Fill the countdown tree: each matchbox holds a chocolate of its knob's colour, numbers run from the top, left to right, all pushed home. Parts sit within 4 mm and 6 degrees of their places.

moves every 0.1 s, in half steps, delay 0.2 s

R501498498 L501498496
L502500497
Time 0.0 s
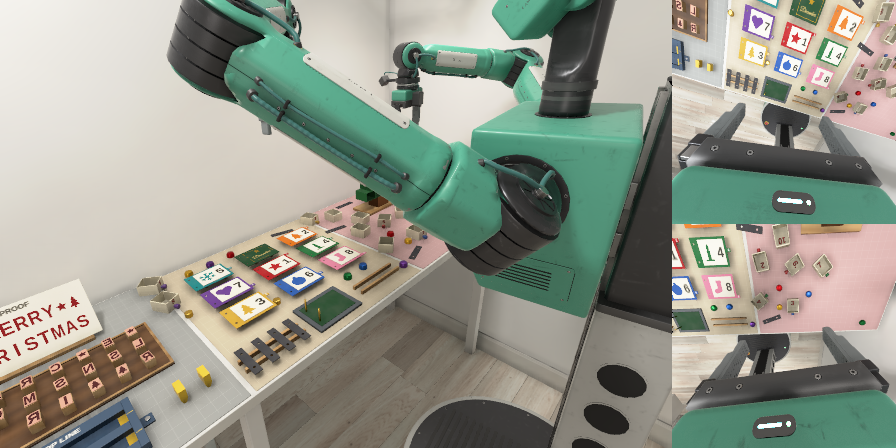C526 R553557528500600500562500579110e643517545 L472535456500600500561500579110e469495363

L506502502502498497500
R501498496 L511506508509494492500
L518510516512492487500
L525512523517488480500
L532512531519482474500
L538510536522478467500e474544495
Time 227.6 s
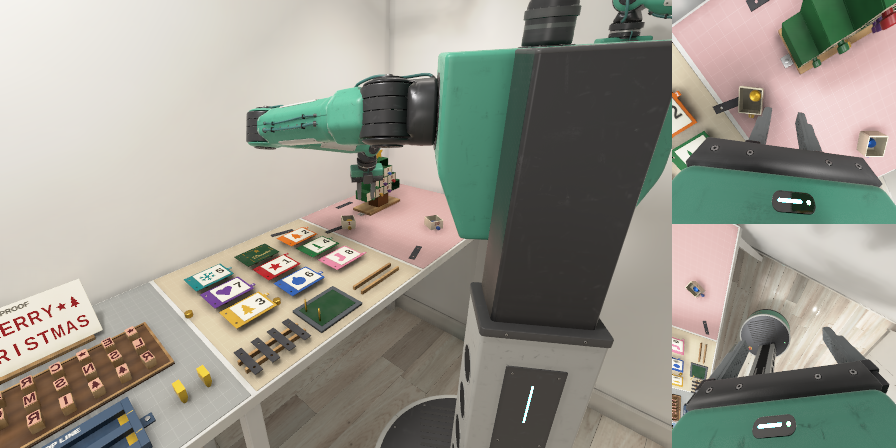C526 R682532500500600500598500479110e737492426 L523621558499597524600500504036e451541491

L488508496494536501500
L488508496494538501500
L485508497494538501500
L485510497493538502500
L486510495493538502500
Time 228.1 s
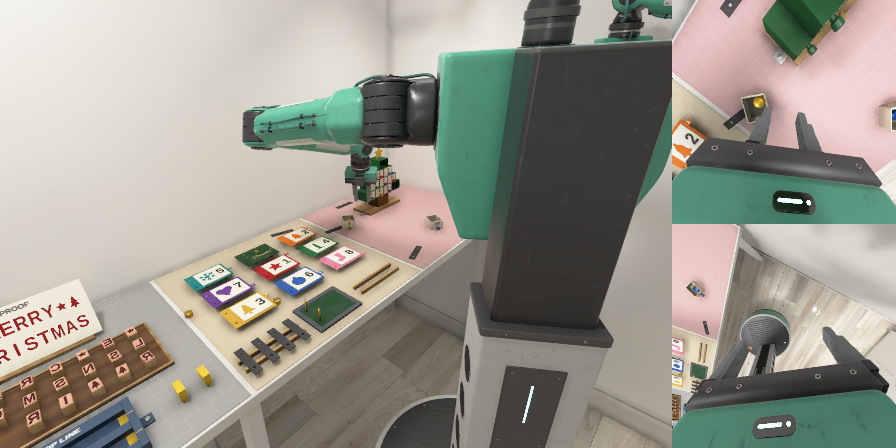C526 R681532500500600500598500479110e737492426 L519623558505598518596500471036e449541489

L486508495493538502500
L486508495495538504500
L485508497495538504500e504496505
L485508497495538504500e504496505
L485508497498538503500e505498506
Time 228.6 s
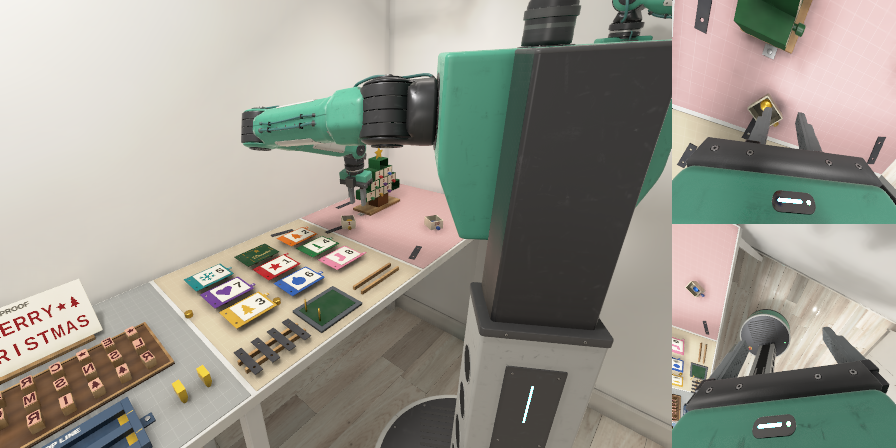C526 R681532500500600500598500479110e737492426 L515626557507599509579500439036e449541489

L485510497496538505500
L485508497496538505500
L485508497496538505500
L482508497496536505500
L482508497496536505500
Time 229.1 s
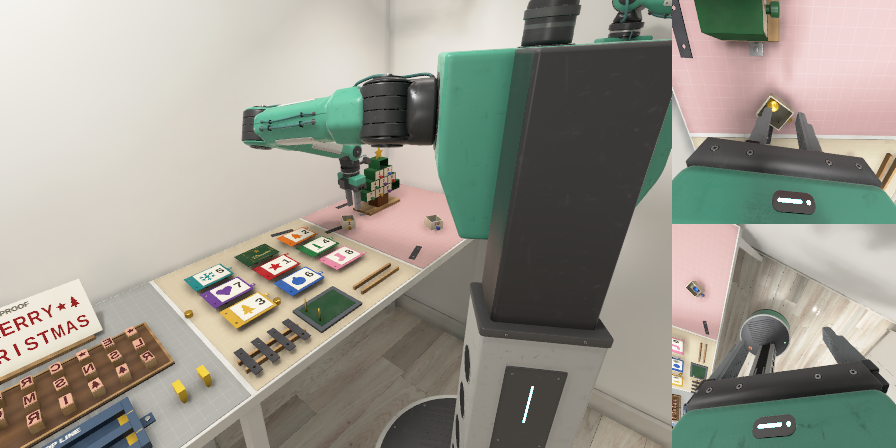C526 R681532500500600500598500479110e737492426 L512629557506600504555500416036e449541489

L484508498498538506500
L485508497498538506500
L487508498498534506500
L490504497499524504500
L494502498500516503500
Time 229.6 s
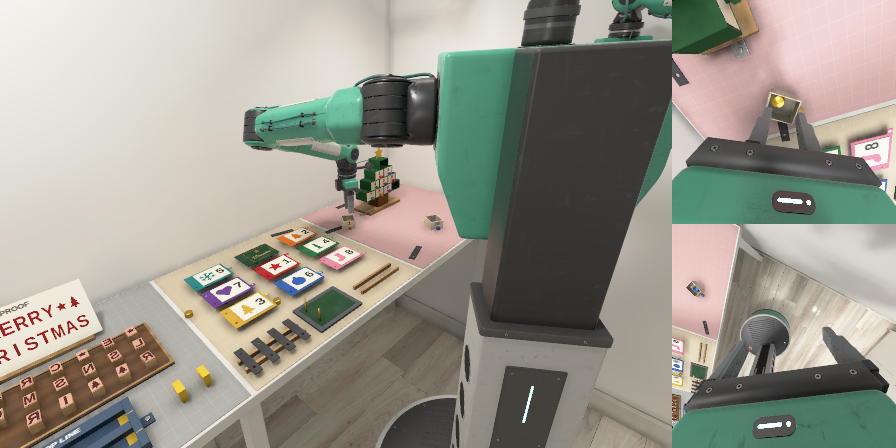C526 R681532500500600500598500479110e737492426 L507632557501600500520500402036e450541490

L497500498
L498498499500502500500
hold
hold
L501498498500500500464
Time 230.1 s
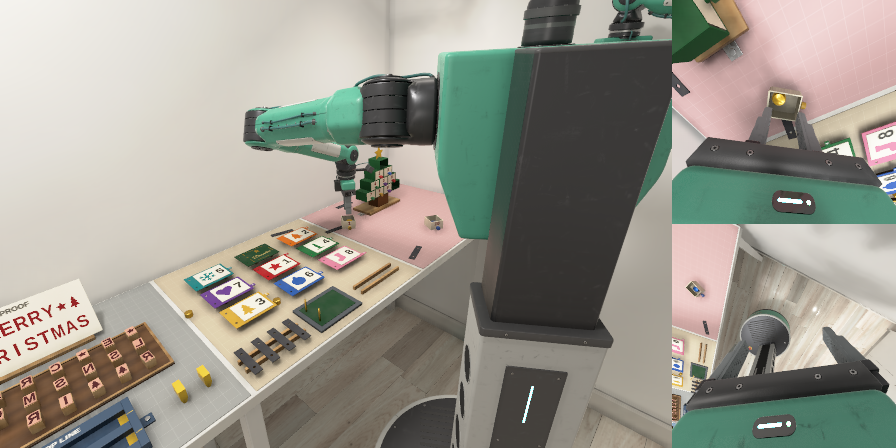C526 R681532500500600500598500479110e737492426 L506632557500600500512500401036e450542490

hold
hold
hold
hold
L502502501496500502500
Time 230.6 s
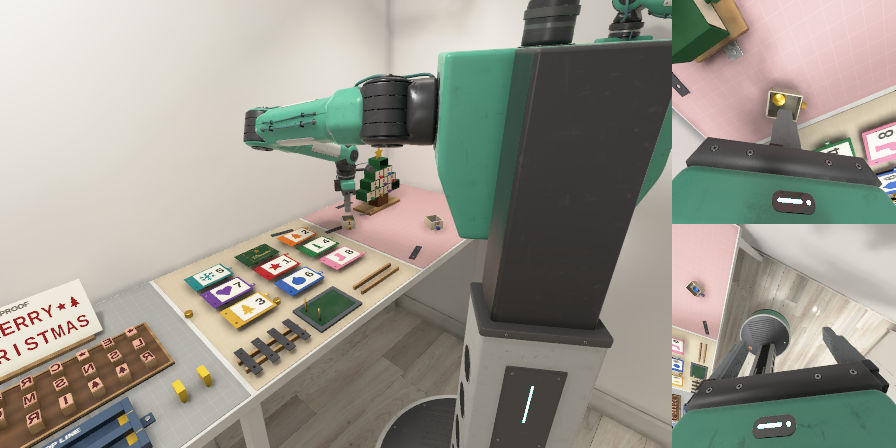C526 R681532500500600500598500479110e737492426 L506632557500600500512500401000e450542490

L504506505491500506500
L506512509486500509500
L507516510482500511500
L507524508487500508500e541514535
L503528502494500505500e529510524
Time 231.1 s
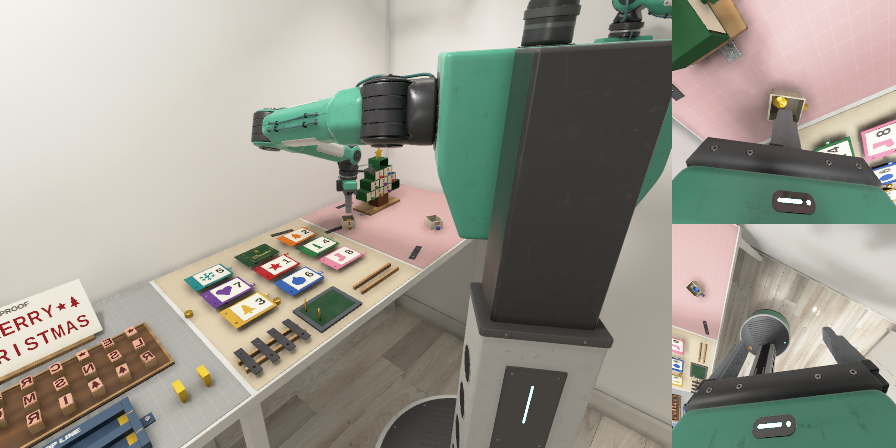C526 R681532500500600500598500479110e737492426 L507635559495600491512492401000e454543494

L498528499
L500522497500500500500
L500514497
hold
hold
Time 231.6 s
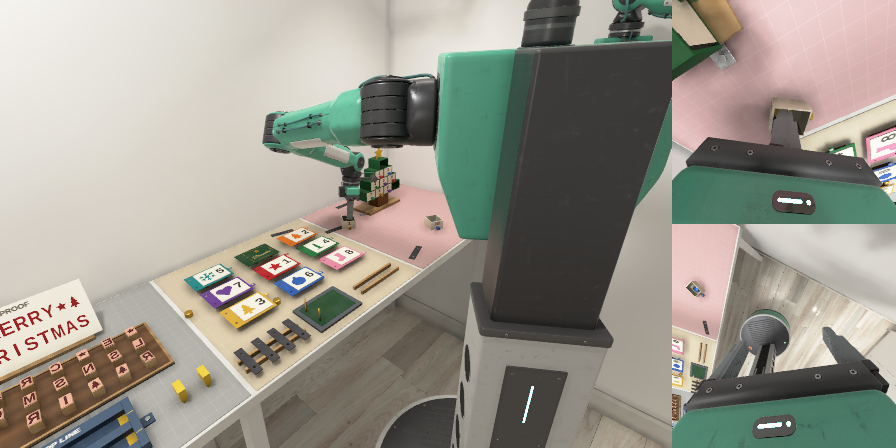C526 R681532500500600500598500479110e737492426 L508642559492599486513487402000e461546500

hold
hold
L498500499
L498500496
L498502493
L494502491
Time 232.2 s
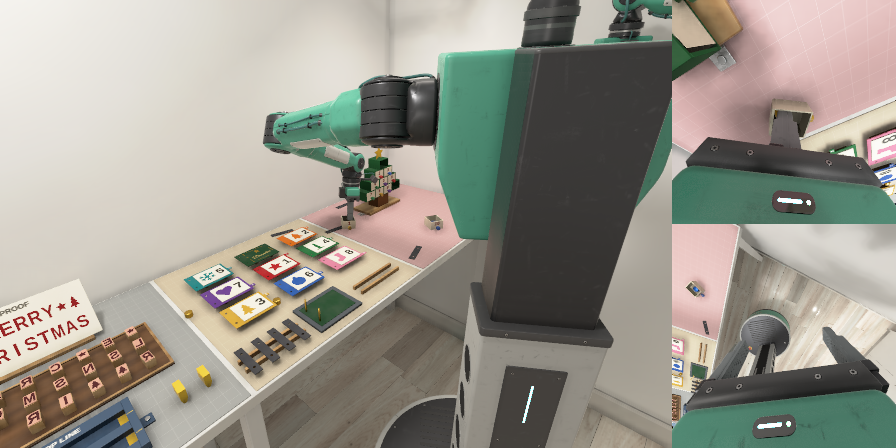C526 R681532500500600500598500479110e737492426 L508642560492599486513487402000e461547500

L494502488
L494502488
L494502488
L495500489
hold
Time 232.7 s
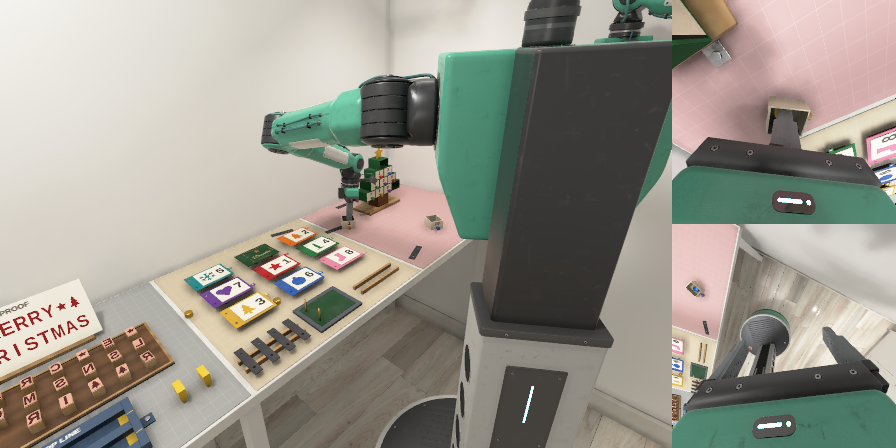C526 R681532500500600500598500479110e737492426 L507642558492599487513488402000e459546498

L498502496
hold
hold
L500492497
L498486496500500500510
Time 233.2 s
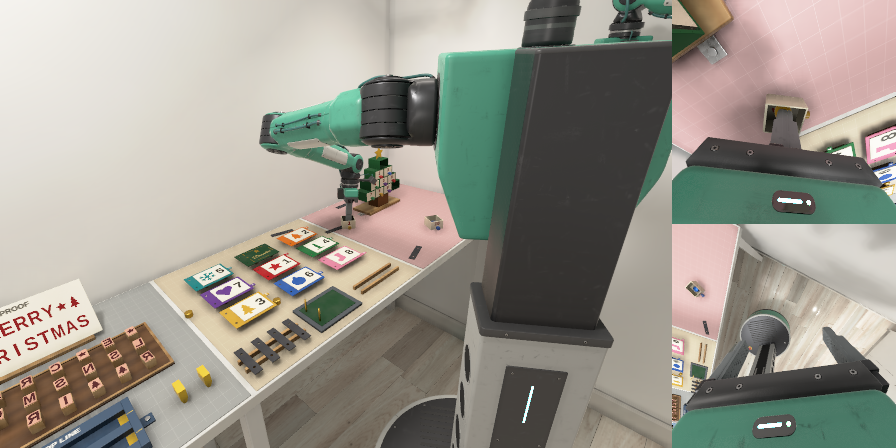C526 R681532500500600500598500479110e737492426 L506642557492599487513488402000e459546498

L500482497504500498508
L500480497508500496522
L500470497513500492500
L500462497517500490521
L497468498514500491500
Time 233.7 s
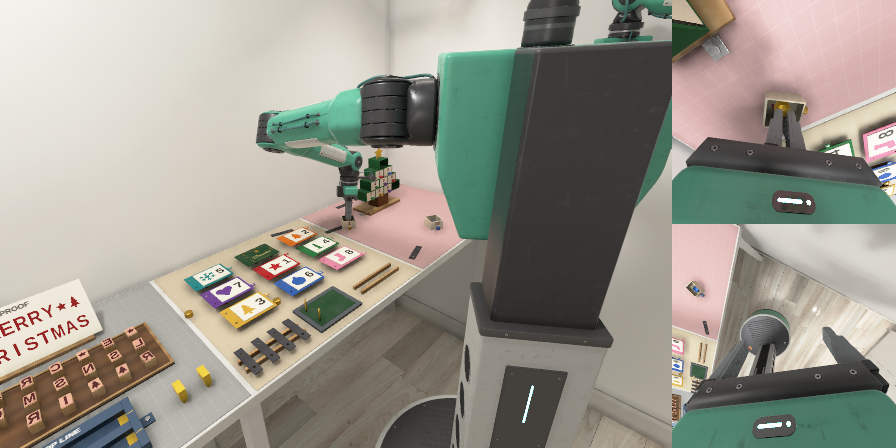C526 R681532500500600500598500479110e737492426 L506639557494599490512491401018e455544494

L498478499509500494508
hold
L501496498503500500500
hold
hold
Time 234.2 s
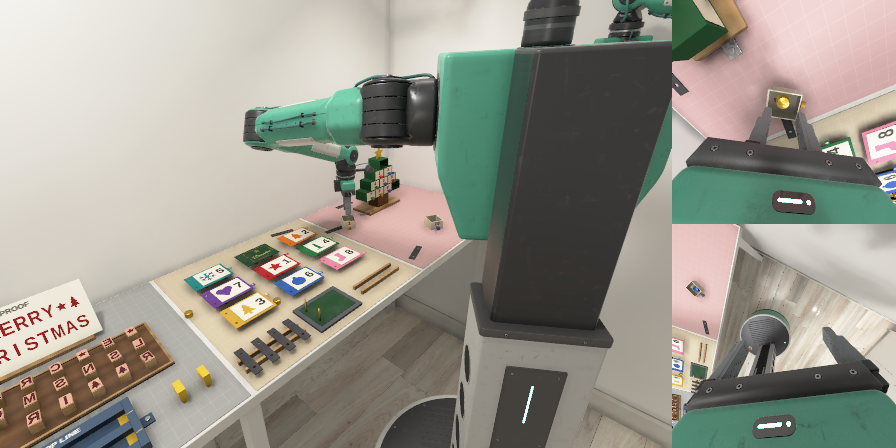C526 R681532500500600500598500479110e736492426 L506633557500600500512500401036e450542490

hold
L500498497500492500530
L501498496500484497500
L501498496501480496500
L501498496501478496500
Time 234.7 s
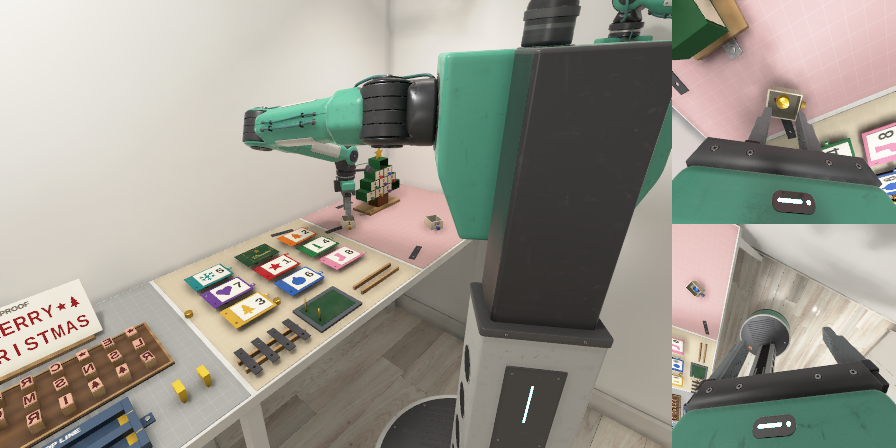C526 R681532500500600500598500479110e737492426 L506633556500600500516500401057e450542490

L502500494502472497500
L502500494502466497500
L502500494502464494500
L504500495502464494500e497494498
L504498495504464495500
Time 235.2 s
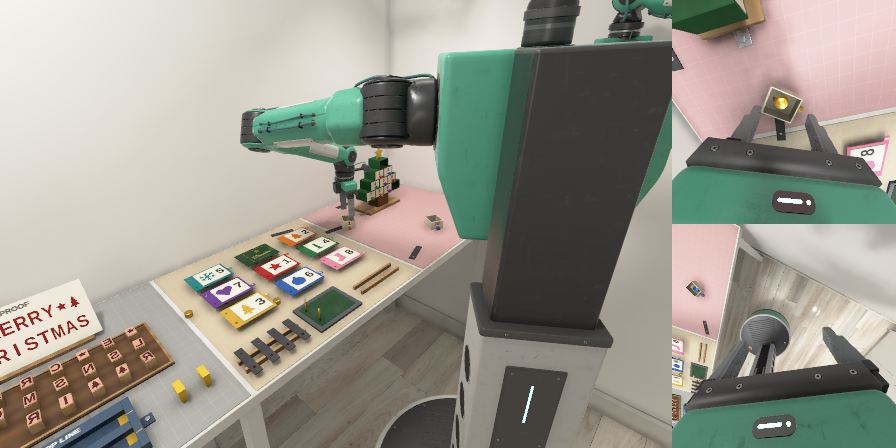C526 R681532500500600500598500479110e737492426 L506633556503600502538500408066e448542488

L502498494505464496500
L500500493504462495500
L502500494504462495500
L501498496505464496500
L501498496505464496500
